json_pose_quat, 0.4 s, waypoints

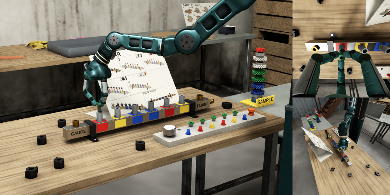R 597 257 134, 0 0 -100, -74 -67 0, 15, tips 0 -15 152, 14 8 152, -15 8 152. Base. Camera -575 1468 647, 59 -76 -28, -79 -62 0
{"arm": {"position": [0.597, 0.257, 0.134], "rotation": [0.000, 0.914, -0.405, 0.000], "gripper": 0.015, "thumb": [0.000, -0.015, 0.152], "index": [0.014, 0.008, 0.152], "middle": [-0.015, 0.008, 0.152]}, "base": [0.000, 0.000, 0.000]}

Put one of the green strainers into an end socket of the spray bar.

{"arm": {"position": [0.597, 0.257, 0.109], "rotation": [0.001, 0.913, -0.409, -0.001], "gripper": 0.000, "thumb": [0.000, -0.013, 0.151], "index": [0.012, 0.007, 0.151], "middle": [-0.012, 0.006, 0.151]}}
